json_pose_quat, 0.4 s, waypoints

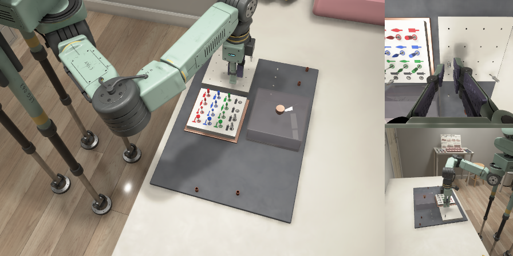R 644 141 845, 0 0 -100, -9 100 0, 18. Base. Camera 856 -524 1628, -27 48 -83, 91 40 -6
{"arm": {"position": [0.644, 0.141, 0.845], "rotation": [0.000, 0.047, -0.999, 0.001], "gripper": 0.018}, "base": [0.000, 0.000, 0.000]}

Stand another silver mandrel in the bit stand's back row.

{"arm": {"position": [0.644, 0.140, 0.841], "rotation": [0.000, 0.047, -0.999, -0.001], "gripper": 0.017}}
